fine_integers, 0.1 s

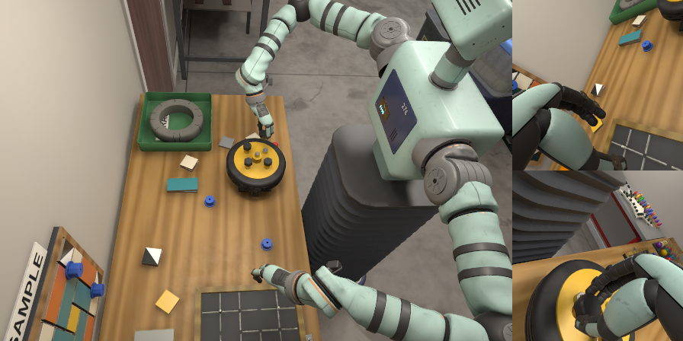R 372 -149 1032, 0 0 -100, -44 90 0, 21, tips 13 21 104, 20 55 105, 5 56 105. L 399 376 1103, 0 0 -100, -83 56 1, 47, tips 13 -9 105, 20 -69 106, 6 -69 105. Base. Camera 522 587 1898, -11 -55 -83, -99 6 9
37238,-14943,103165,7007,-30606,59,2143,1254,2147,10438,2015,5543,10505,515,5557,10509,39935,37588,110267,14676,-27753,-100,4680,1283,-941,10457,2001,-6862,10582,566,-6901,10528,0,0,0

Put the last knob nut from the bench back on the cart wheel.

36602,-12287,103383,10378,-29623,-11,668,1342,3393,10067,1905,4836,10320,497,4931,10302,39925,37587,110292,14676,-27757,-96,4694,1287,-953,10458,2000,-6843,10581,540,-6834,10514,-3,7,2
